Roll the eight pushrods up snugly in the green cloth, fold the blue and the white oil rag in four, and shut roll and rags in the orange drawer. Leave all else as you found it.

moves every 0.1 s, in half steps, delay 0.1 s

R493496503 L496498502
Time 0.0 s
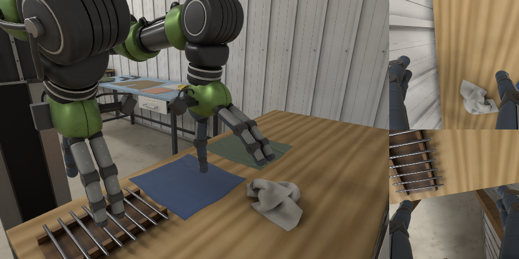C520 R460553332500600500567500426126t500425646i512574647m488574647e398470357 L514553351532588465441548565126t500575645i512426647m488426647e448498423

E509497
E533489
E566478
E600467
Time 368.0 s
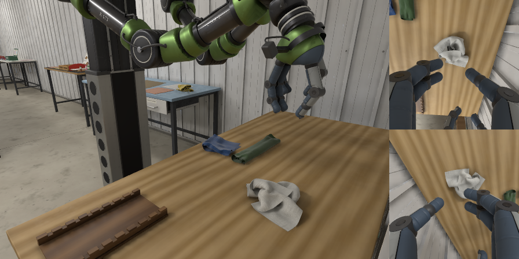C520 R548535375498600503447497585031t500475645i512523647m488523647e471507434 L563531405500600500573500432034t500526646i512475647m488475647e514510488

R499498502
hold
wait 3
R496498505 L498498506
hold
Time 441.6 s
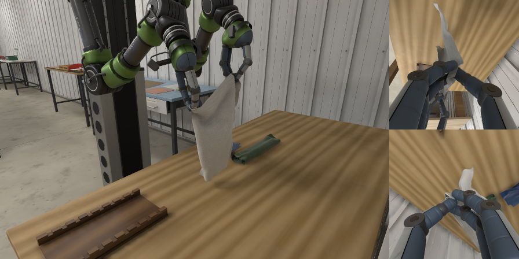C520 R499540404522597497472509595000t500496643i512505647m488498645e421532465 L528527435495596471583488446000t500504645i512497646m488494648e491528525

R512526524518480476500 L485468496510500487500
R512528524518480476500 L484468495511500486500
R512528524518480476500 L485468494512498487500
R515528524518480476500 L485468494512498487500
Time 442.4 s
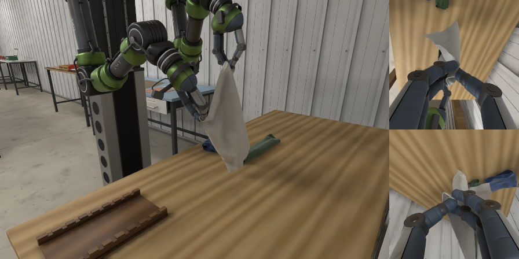C520 R504549411545586524451501587000t500496643i512505648m488498645e413534469 L524517432510598483581482445000t500504645i512497646m488494648e489523514

R510520517513486482500 L488478499507500490500
R506516515510490487500 L493482500506500492500
R506510509506494492500 L496486499
R502508507504496495500
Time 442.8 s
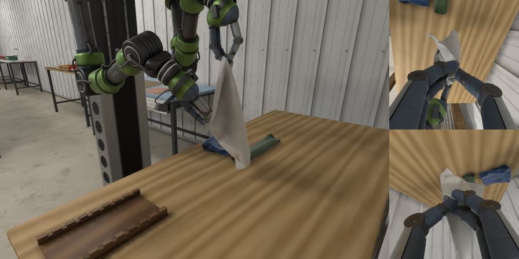C520 R506552414551579534445500583000t500497643i512505648m488498644e411534470 L522514432515598487580480444000t500504645i512497646m488494648e488521511

hold
L499496504
hold
hold
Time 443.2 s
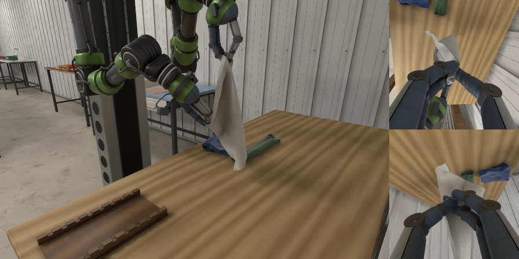C520 R507553415553577537443500582000t500497643i512505648m488497644e411534470 L522513431517598488580480444000t500504645i512497646m488494648e487521510

hold
hold
R499500502t500523485i500475486m500484490
Rt500509494i500490493m500498497
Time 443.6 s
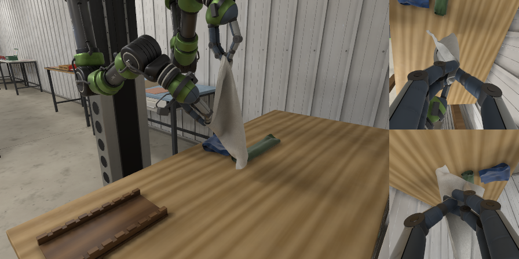C520 R507553415553577537443500582000t500497643i512505648m488497644e411534470 L522513431517598488580480444000t500504645i512497646m488494648e487521510

Rt500484501i500514498m500516501
Rt500474503i500526499m500529502
Rt500471503i500526499m500527502
Rt500477502i500520501m500524502
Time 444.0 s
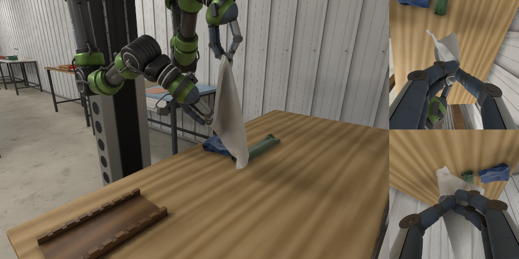C520 R507553415552577537443500582008t500486644i512514646m488509645e411534470 L522513431517598488580479444000t500504645i512497646m488494648e487521510

Rt500489500i500509500
Rt500496500
Rm500503500
hold
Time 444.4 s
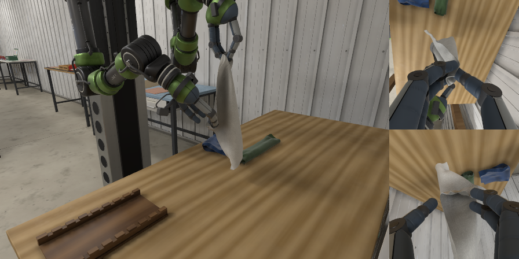C520 R507553415552577537443500582050t500465645i512533647m488532647e411534470 L522513431517598488580480444000t500504645i512497646m488494648e487521510

hold
R498496503
R496496502
R496494502
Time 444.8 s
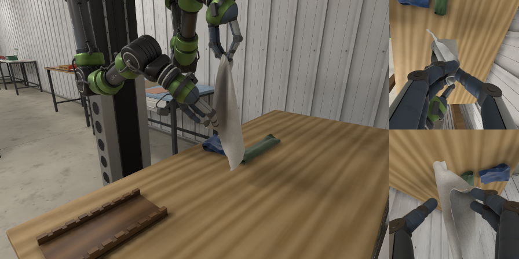C520 R507553415552577537443500582051t500465645i512533647m488533647e411534470 L522513431516598488580480444000t500504645i512497646m488494648e487521510

R496494499
R496492499
R494490498
R494490498
